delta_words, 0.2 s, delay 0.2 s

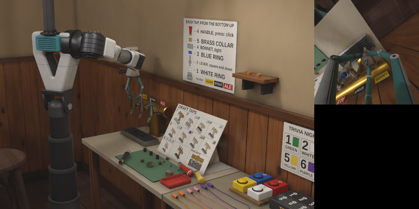R -156 645 2631, -1 100 -1, 57 1 82, 30, tips 0 -21 198, 21 2 198, -13 18 198. Base. Camera 882, 0 25 97, 100 0 0

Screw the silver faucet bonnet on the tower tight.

R right 2 up 1 away 1 cw 5 open 1t501532488i452499481m522455481 B500500500
